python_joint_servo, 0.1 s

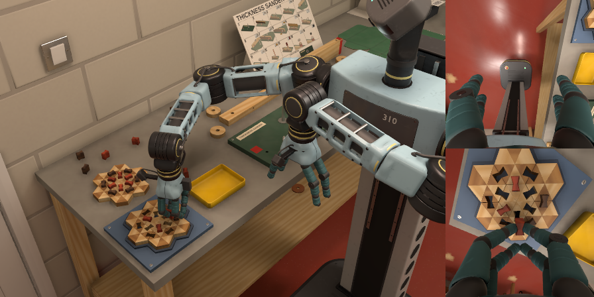R joints 73 59 -74 92 -98 92 2, 504 -325 75, -1 1 -100, -87 -49 1, 5, tips 19 -10 131, 19 11 131, -19 8 130, -19 -7 130. L joints 105 9 -80 100 -73 99 4, 346 -51 244, 0 0 -100, 0 -100 0, 112, tips 19 66 131, 19 -66 131, -19 -66 131, -19 66 131. Torso joints 685. Base. Camera 1040 441 1001, -54 -58 -61, -71 70 -3
right.servo_j([1.273, 1.036, -1.289, 1.603, -1.711, 1.603, 0.035])
right.gripper.move(0.005)
right.move_thumb(0.019, -0.010, 0.131)
right.move_index(0.019, 0.011, 0.131)
right.move_middle(-0.019, 0.008, 0.130)
right.move_ring(-0.019, -0.007, 0.130)
left.servo_j([1.832, 0.153, -1.396, 1.743, -1.278, 1.732, 0.066])
left.gripper.move(0.112)
left.move_thumb(0.019, 0.066, 0.131)
left.move_index(0.019, -0.066, 0.131)
left.move_middle(-0.019, -0.066, 0.131)
left.move_ring(-0.019, 0.066, 0.131)
torso.move(0.685)
base.move(0.000, 0.000, 0.000)

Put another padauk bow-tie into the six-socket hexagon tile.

right.servo_j([1.255, 1.022, -1.299, 1.572, -1.734, 1.570, 0.000])
right.gripper.move(0.000)
right.move_thumb(0.019, -0.007, 0.129)
right.move_index(0.019, 0.007, 0.129)
right.move_middle(-0.019, 0.007, 0.129)
right.move_ring(-0.019, -0.006, 0.129)
left.servo_j([1.832, 0.153, -1.395, 1.744, -1.277, 1.732, 0.067])
